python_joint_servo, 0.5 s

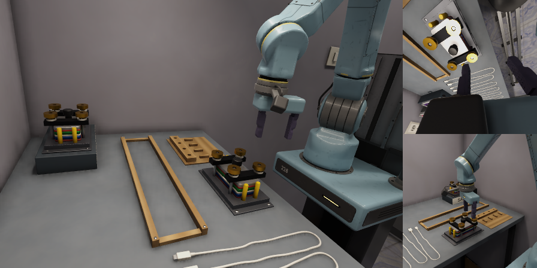R joints -27 13 -19 127 -7 48 97, 420 66 154, 0 0 -100, -96 28 0, 62. Torso joints 515. Camera 769 461 318, -42 -84 -34, -91 41 11
arm.servo_j([-0.472, 0.223, -0.331, 2.211, -0.115, 0.838, 1.701])
arm.gripper.move(0.062)
torso.move(0.515)

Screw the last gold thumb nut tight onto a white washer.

arm.servo_j([-0.472, -0.075, -0.234, 2.443, -0.265, 0.906, 1.021])
arm.gripper.move(0.072)
